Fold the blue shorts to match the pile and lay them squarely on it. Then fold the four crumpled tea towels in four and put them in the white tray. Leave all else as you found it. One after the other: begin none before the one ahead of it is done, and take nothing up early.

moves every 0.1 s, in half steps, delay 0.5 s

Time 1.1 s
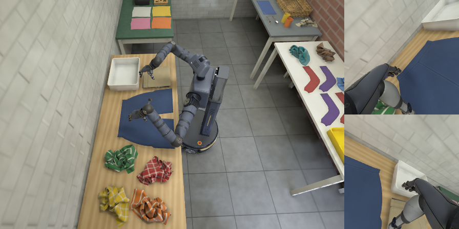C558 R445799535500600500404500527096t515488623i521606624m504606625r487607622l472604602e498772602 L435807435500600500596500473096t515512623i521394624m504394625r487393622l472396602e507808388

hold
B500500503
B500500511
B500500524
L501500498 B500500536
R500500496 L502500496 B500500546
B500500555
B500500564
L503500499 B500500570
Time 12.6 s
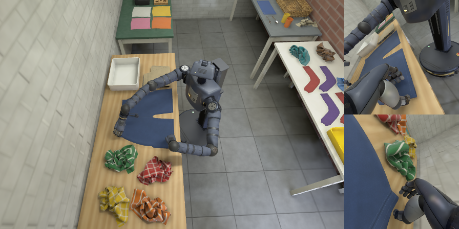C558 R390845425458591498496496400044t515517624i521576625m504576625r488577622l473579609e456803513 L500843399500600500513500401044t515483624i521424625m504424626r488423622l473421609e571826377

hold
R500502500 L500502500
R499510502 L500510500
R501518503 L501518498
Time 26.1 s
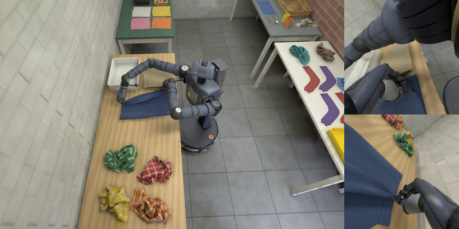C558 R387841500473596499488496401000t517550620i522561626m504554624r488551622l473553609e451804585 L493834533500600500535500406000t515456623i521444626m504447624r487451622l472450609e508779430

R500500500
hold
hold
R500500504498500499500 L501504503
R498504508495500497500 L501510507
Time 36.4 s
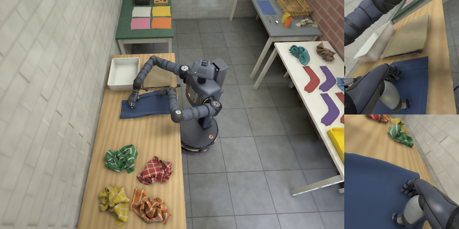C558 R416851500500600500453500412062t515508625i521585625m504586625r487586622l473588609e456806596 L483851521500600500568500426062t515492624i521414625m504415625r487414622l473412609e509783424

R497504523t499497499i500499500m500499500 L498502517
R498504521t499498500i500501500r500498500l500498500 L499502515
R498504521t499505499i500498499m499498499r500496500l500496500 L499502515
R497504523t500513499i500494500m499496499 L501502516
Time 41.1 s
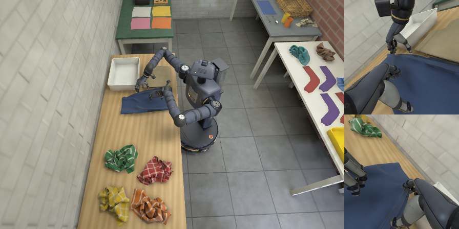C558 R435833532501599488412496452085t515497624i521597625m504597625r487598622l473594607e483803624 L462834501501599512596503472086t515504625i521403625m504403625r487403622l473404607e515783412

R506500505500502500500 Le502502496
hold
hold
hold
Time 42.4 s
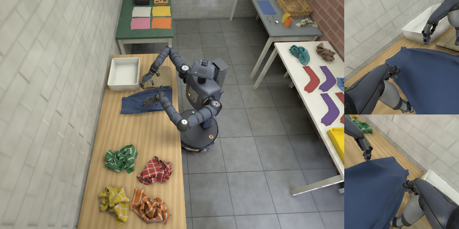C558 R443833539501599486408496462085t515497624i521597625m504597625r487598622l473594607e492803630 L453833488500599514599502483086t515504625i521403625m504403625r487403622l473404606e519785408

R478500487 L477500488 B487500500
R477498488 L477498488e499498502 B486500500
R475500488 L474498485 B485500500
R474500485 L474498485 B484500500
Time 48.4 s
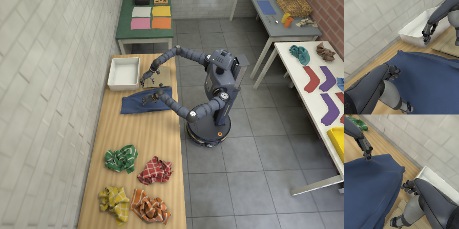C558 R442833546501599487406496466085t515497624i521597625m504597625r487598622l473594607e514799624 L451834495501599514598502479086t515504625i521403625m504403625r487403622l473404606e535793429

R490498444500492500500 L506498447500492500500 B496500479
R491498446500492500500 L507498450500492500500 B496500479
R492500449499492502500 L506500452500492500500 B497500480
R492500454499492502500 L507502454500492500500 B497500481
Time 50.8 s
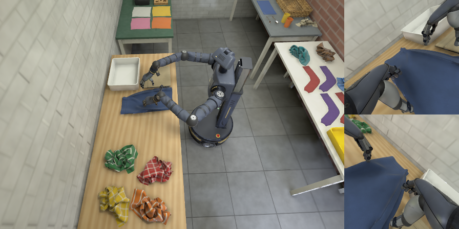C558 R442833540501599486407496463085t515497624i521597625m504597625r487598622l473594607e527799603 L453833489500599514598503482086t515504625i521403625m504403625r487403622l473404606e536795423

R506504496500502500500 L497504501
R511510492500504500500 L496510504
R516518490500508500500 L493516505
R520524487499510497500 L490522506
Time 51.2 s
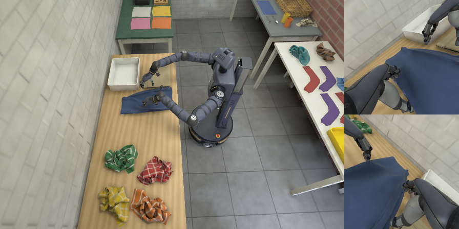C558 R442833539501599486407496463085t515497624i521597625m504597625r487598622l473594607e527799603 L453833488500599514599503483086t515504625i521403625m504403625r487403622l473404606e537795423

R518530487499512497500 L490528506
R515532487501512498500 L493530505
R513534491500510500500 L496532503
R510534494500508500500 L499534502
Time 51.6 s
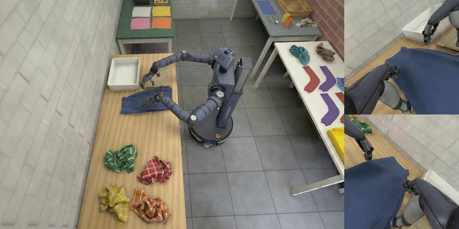C558 R444834538501599486407496464085t515497624i521597625m504597625r487598622l473594607e527799604 L452835489500599514599503483086t515504625i521403625m504403625r487403622l473404606e536796423

R506536496 L501536503
R504536497 L500534500
R501530498 L500530500
R500520500 L500520500
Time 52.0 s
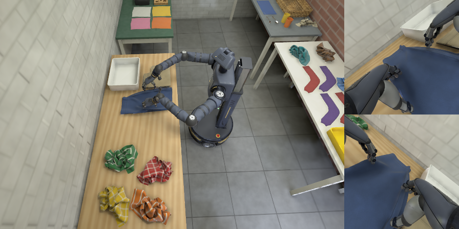C558 R447841535501599486404497473085t515497624i521597625m504597625r487598622l473594607e528802606 L450841489500599514599503483086t515504625i521403625m504403625r487403622l473404606e534798424

L502510501
R502504501
Rr500500499 L500500500
hold
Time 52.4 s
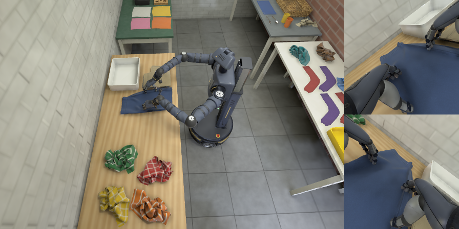C558 R448848534500599486403497475085t515497624i521597625m504597625r487598622l473594607e528806606 L450848490500599514599503483086t515504625i521403625m504403625r487403622l473404606e534801424

hold
R500502500 L499502502
R500504500 L499504502
R500504500
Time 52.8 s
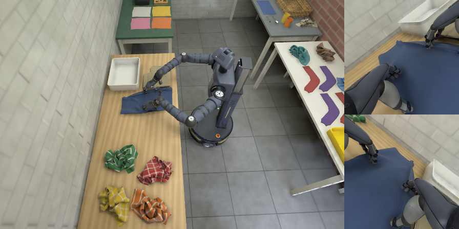C558 R449850534500599486403497475085t515497624i521597625m504597625r487598622l473594607e528807606 L450850490500599514599503483086t515504625i521403625m504403625r487403622l473404606e534801424

R500504500 L500504500
R500506500t500499500r500500501 L502504501
Rt500499501 L502504501t500499499
R498506499r500501501 L500504500
L499506502
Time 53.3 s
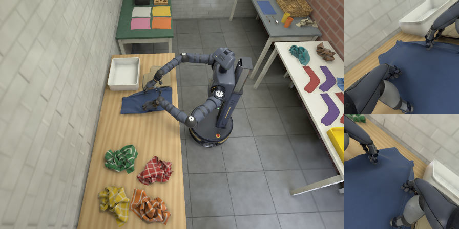C558 R449851534500599486403497475085t515497624i521597625m504597625r487597621l473594607e528807606 L450851490500599514599503483086t515504625i521403625m504403625r487403622l473404606e534802424

R500506500
Rm499501501 Lt501499500
R500508500r500501499 Lm501500501
Lt501499501r500500499
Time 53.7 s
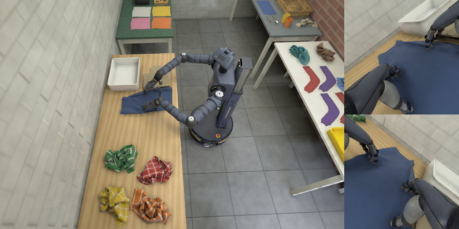C558 R448851534500599486403496475085t515497625i521597625m504597625r488597622l473594607e528807606 L450851490500599514599503483085t515503624i521403625m504403625r487403622l473404606e534802424

Rt500501500i500498500m500499500r500495500l500499501
Rt500506501i500495501m500497500r500494500
Rt500511501i500493501m500496500
Ri500494501r500497500 Lt501499500i500501500r500502501l500501500
Rt501520501i500491501m500494500r500498500 L498506499t501494501i500503501m500501500r500506501l500503501
Rt501525499i499489500m500492499r500498500l500499501 Lt501484501i500508501m500504499
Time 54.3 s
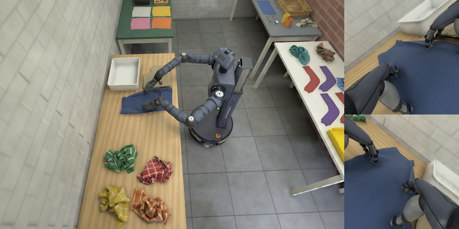C558 R449851534500599486403497475085t515497625i521597625m504597626r488598621l473594607e528807606 L450851490499599514599503483085t515503624i521403625m504403626r487403621l473404606e534802424

Rt501521500i500492500r500497500 L499508502t501473500i500513501m500507499l499500500
Rt500512499i500496499m500494500r500496500l500496501 Lt501474500i500513501m500507500
Rt500507497i500494498m500490500r500490500l500491501 Lt500483499i500508500m500506500r500505500l499500500
Rt500507497i500491498m500486500r499486500l499488501 Lt500493498i500505499m500507500r500509500l499503500
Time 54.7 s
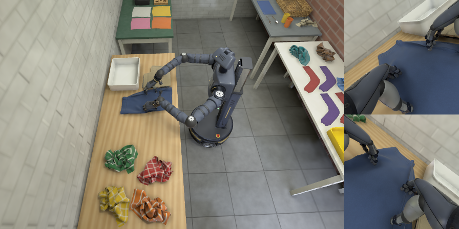C558 R449851534500599486403497475076t515502626i521590626m504595625r488592621l473593608e528807606 L450851490499599514599503483085t515503624i521404625m504403626r487403621l473405607e534802424

Rt499503498i500495499m500490500l499492500 Lt499500499i500501499m500505500r500507500l499502500
Rt499492501i500506501m500501501r500501501l499503500 Lt499509500i500495499m499500500r500501500l499498499
Rt499481501i500516501m500511500r500512500l500513498 Lt499516500i500490499m500495500r500495500l499492498
Rt499480500i500517500m500513500r500515500l501511498 Lt499518500i500489499m500494500r500493500l499491497
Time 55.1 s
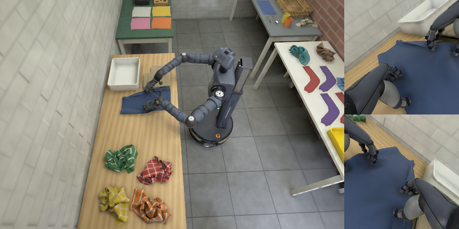C558 R449851534500599486403497475050t516519626i521580626m504588625r488589621l473588610e528807606 L451851490500599514599503483054t516482625i521417627m504409625r487408622l473410609e534802424

Rt499481499m500513500r500514499 Lt499517500i500493500m500494501r500494500l500493498
Rt499485499m501509500r500509499l501502499 Lt499513499r500496499l500496498
Rt499488499m501507500r500506499l500501500 Lt499510499m500497500r500497499l500497499
Rt499495499i500498500m501503500r500503500 Lt500506499i500501500m500499500l500501500
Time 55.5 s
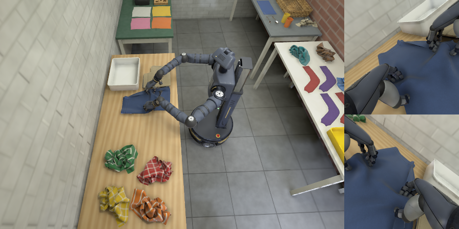C558 R449851534500599486403496475050t516517625i521581626m504582625r487582622l472585610e528807606 L450851490499599514599503483056t516485624i521415625m504412625r487412622l473414610e534802424

Rt500505501i500497501m500499501r500492500l500497501 Lt500494501i500503500m500501500r500506500l500504502
R498508499t500517501i500492501m500495501 Lt501479501i500509501m500505500
Rt501528499i500488500m500492500r500492500 Lt502466498i500515500m500508499
Rt501530498i500487500m500491500 L498510499t502466496i500515499m500509499r500504500l500502500
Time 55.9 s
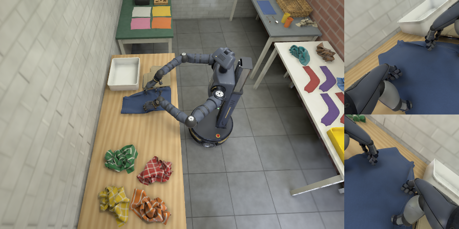C558 R449851534500599486403496475077t515501624i521592625m504593625r487595621l473591608e528807606 L450851490499599514599503483077t515500624i521408625m504407626r487407621l473407608e534802424

R498510499t502531494i500485498m500488499r500495500l500496500 Lt502470493i500516498m500512499r500507500l500506500
Rt501518496i500488498m500487499r500489500l499492500 Lt501484496i500513498m500514499r500513500l499511500
Rt500506498i500494498m500490499r500492500l499494500 Lt500496499i500507499m500511500l499508500
Rt499488503i500505501m500497501r500499501l500499500 Lt498513504i500495501m500502501r500503501l500501500
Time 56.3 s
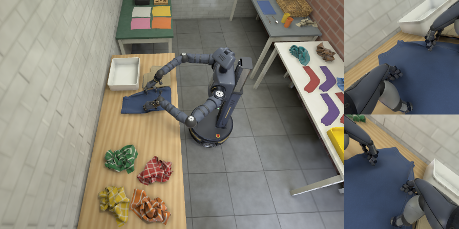C558 R449851534500599486403496475063t515510625i521584626m504591625r488588621l473588609e528807606 L451851490499599514599503483059t516488625i521416626m504411625r487411621l472411609e534802424

Rt498476504i500513502m499504501r500506500l501502500 Lt498526504i500485501m500493501r500494500l501494500
Rt499475503i500514501m499505501r500508500l501505500 Lt498527503i500484501m500492501r500492500l501492500
Rt499478501i500509500m499505501r500507500l500504500 Lt499525501i500489500m500491501r500492500
Rt499482500m500504501r500506500l500504500 Lt499519500r500494500
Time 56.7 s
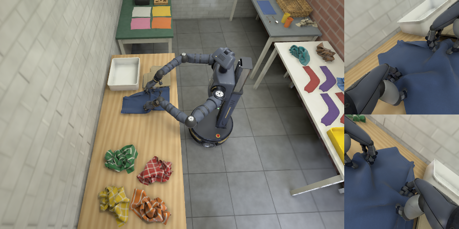C558 R448852534500599486403496475025t517536621i521570624m505581624r487580621l472582609e528807606 L450852490499599514598503483020t517462620i521432624m504422624r487420621l472419609e534802424

Rt499486500m500503501 Lt499515499m499495500
Rt499492500i500498500m500500501r500501500l500499500 Lt499507500i500501500m499498500r500498500
Rt499501500r500497500l500495500 Lt500494500i500503500m500501500r500507500l500506500
R500512500t500517499i500493500m500497500r500493500l500494500 Lt501479500i500509500m500505500r500508500
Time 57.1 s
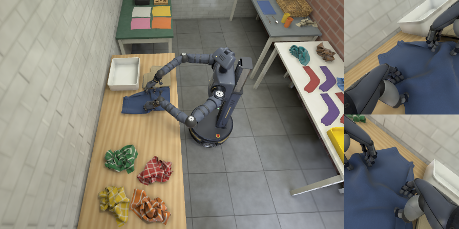C558 R449851534500599486403496475052t516516624i521583625m504584625r487584621l473585609e528807606 L450851490499599514599504483051t516483624i521418625m504418625r487416621l472414609e534802424

Rt501531496i500487499m500493499 Lt502465496i500515499m500508499
Rt502537493i500484498m500490498l500498500 Lt503462492i500517498m500510499r500504500l500502500
Rt502531492i500484497m500487498r500494500l500495500 L498512499i500514498m500511499r500507500l500506500
Rt501512497i500491498m500488499r500491500l500491500 Lt500492498m500511500r500511500l500510500
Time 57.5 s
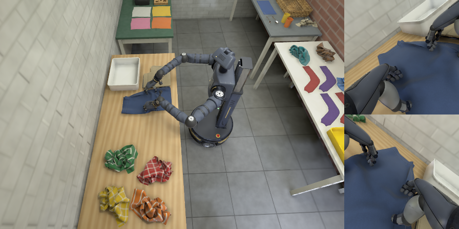C558 R448851534500599486403496475065t515505624i521584625m504585625r487586621l473587609e528807606 L450851490499599514599503483066t515496624i521416625m504414625r487412621l473413609e534802424

Rt500498502i500496500m500490500r500490500l500489500 Lt499504503i500502500r500511500l500510500
Rt499491504i500500501r500491500l500491500 Lt498508504r500510500l500508500
R500510500t499491503i500502501m500497501r500496500l500496500 Lt498509503i500498501m500503500r500505500l500503500
Rt499487503i500507501m500502501r500503500l500504500 Lt498514503i500493501m500498500r500498500l500496500
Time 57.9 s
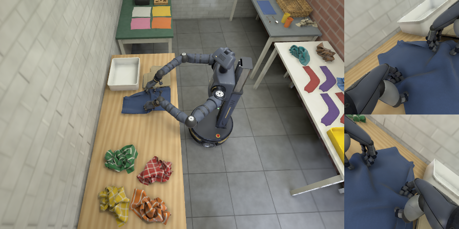C558 R448852534499599486403496475019t517539619i521567624m504579624r487578621l473581609e528808606 L450852490499599514598503483016t517459619i521433624m504422624r488421621l473420609e534802424

Rt499482503i500511502m500506502r500509500l500510500 Lt498518503i500488502m500494501r500492500l500490500
Rt499482502i500511501m500507501r500510500l500511500 Lt499517502i500488501m500493501r500491500l500489500
Rt499484501m500507501r500509500l500507500 Lt499516502m500494501r500491500
Rt498486501m499506501r500507500 Lt500514501i500497500m500495501r500493500
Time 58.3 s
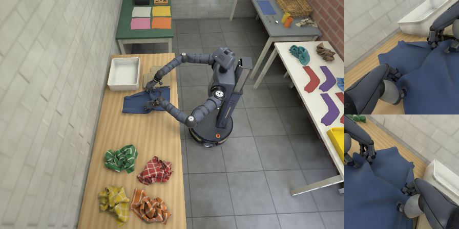C558 R448852534499599486403496475017t516536622i521565624m504571624r487568621l473569609e528808606 L450852490499599514598504483017t517464621i521435624m504429625r487431622l472431609e534802424

R498510499t498488501 Lt500512501m500496501
Rt498493501i500499500 Lt499508500i500502500m500499500r500500499l500502500
Rt499504500m500501501r500494501l500494500 Lt499500500i500501500m500499500r500503500l500503500
Rt500513498i500495499m500498500 Lt500489499i500504500m500502500r500507500l500506500
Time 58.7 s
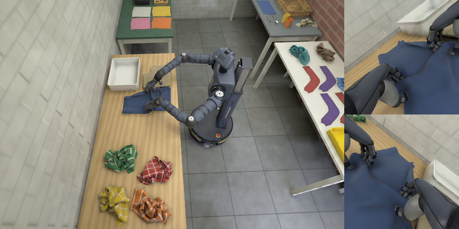C558 R449851534499599486403496475039t516522624i521576625m504575624r487576621l472579609e528808606 L450851490499599514598504483038t515477624i521424625m504424625r488424622l472421610e534802424

Rt501522496i500491499m501496500r500494500 Lt501479497i500508499m500504500r500507501
Rt501523495i500490499m500494500r500497500 Lt502471494i500512498m500507499r500505500
Rt502523493i500488498m500492499r500496500l500498500 Lt502469491i500515497m500509498r500504500l500502500
Rt501513496m500492499r500495500l500495500 Lt501483495i500510498m500509499r500506500l500504500
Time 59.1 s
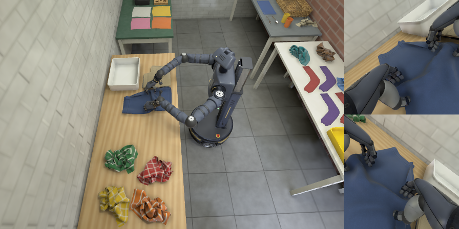C558 R449851534500599486403496475047t515516624i521577625m504578625r487579621l472580610e528807606 L450851490499599514599503483048t515486624i521423625m504422625r488420621l472421609e534802424

Rt500505499i500495499m500493499r500494500l500494500 Lt500494499r500507500l500506500
Rt499496502i500499500m500495500r500495500l500495500 Lt499503502i500503500r500507500l500507500
Rt499496502r500496500l500496500 Lt499505502i500501500r500507500
Rt499495503i500500501m500497501r500497500 L501512498t499507503i500500501m500502501r500506500l500504500
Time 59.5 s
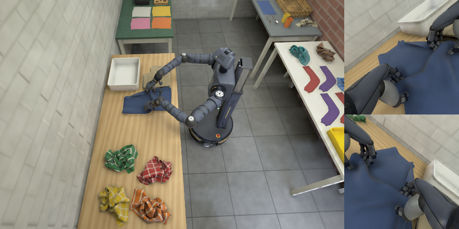C558 R448852534499599486403496475016t516539620i521566624m504574624r488573622l472575609e528808606 L450852490499599514598503483015t517460620i521434624m504427624r488427621l472425609e534802424

Rt500504499i500496500m500495500r500497500 Lt499503501i500501500r500503499
Rt501510497i500493499m500494500l500498500 Lt499501501r500503499
Rt502520491i499488496m500490498r500497500l500498500 Lt500491497i500506498m500504499r500504499l500502500
Rt501517493r500497500l500497500 Lt501487496i500508498m500505499r500503499
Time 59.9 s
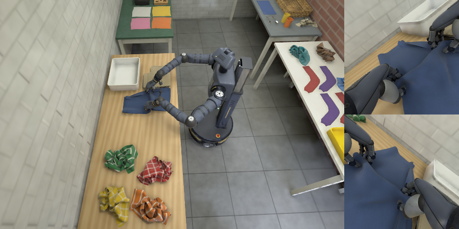C558 R448852534499599486403496475011t517541620i521563623m504570624r488567622l472569609e528808606 L450852490499599514598504483009t517458620i521436624m504433624r488431622l472432610e534802424

R500512500t502520491i499487496m500490498r500497500 Lt502478490i499513496m500508498r500504499
Rt502520490i500486495m500493498r500496500l500497500 Lt502478489i499514495m500508497r500504499l500501500
Rt502521489i500485495m500493498r500496500 Lt502478489i499515495m500509497l500502500
R499510502t502522489i500484494m501492498r500495499l501497500 Lr500503499
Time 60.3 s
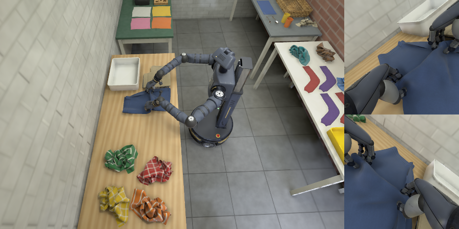C558 R448851534499599486403496475006t517543620i521561624m504567624r488565622l472566610e528808606 L450852490498599514598504483010t516461621i521437624m504434624r488433622l472435610e534802424

Lt502479489i500516495m500509497r500503499
Ri499483494m501491497l500498500 Lt503478488m500510497l501502500
Rt502522488r500496500l500498500 Li499517494
hold
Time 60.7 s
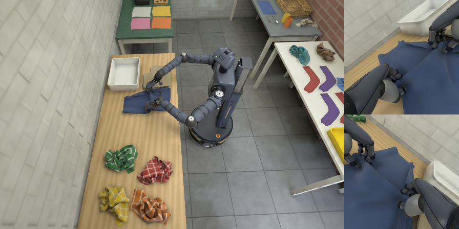C558 R448851534499599486403496475002t517545620i521561624m504562624r487562622l472562610e528808606 L450852491498599514598504483004t517456620i521438624m504436624r488437621l472438610e534802424

Rt502523488i498482493m500490497 Lt502477488m501510497l500501500
L502510496r500502500
R500510500l500499500 Li500517494l500501500
Rt502524487i499481493r500497499 L499512497t503477488i500518493m500511496l500502500
Lr500502500
Rm500490496 Lt502476487
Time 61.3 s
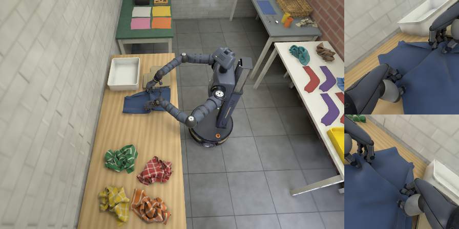C558 R448851534499599486403496475001t517545621i521561625m504561625r487559622l473559610e528807606 L450851490499599514598504483003t517456621i520439625m504437625r487438620l473440610e534802424

Rr501497499l500499500 Lr501502500
Ri499481492 Lr501503499
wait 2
R501500503 L501502498498498499500
R501488503500502500500 L502490496
R499472502i499480492 L500474496499498502500i499519493
R500456500500502504500 L501458498500498504500m501510496
R502450501r500498500 L500448500499500506500
